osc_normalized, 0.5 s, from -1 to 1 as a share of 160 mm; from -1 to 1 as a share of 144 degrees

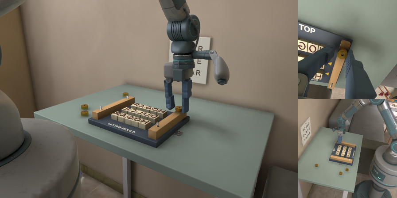R 262 -480 57, -5 -5 -100, -70 -71 7, 35. Base. Camera -348 -220 311, 92 -22 -32, -22 -97 2

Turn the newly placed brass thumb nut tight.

[0.092, -0.022, 0.001, -0.002, 0.001, 0.428, 0.23, 0.000, 0.000, 0.000]
